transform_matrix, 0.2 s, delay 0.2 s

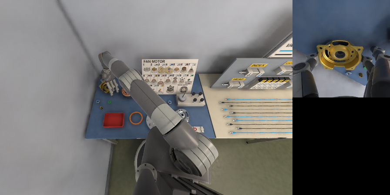R 479 622 30, -25 15 -96, -52 -86 0, 107, tips 0 -70 176, 30 95 176, 0 60 178, -30 96 176. Base. Camera 3 171 872, 46 10 -88, 21 -98 0
matrix: 0.817 -0.518 -0.254 0.479 -0.496 -0.855 0.150 0.622 -0.295 0.004 -0.956 0.030; gripper: 0.107; thumb: 0.000 -0.070 0.176; index: 0.030 0.095 0.176; middle: 0.000 0.060 0.178; ring: -0.030 0.096 0.176
base: 0.000 0.000 0.000

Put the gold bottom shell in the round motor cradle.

matrix: 0.817 -0.518 -0.253 0.479 -0.495 -0.856 0.150 0.621 -0.295 0.003 -0.956 0.032; gripper: 0.092; thumb: 0.000 -0.045 0.177; index: 0.030 0.094 0.176; middle: 0.000 0.023 0.173; ring: -0.030 0.095 0.176
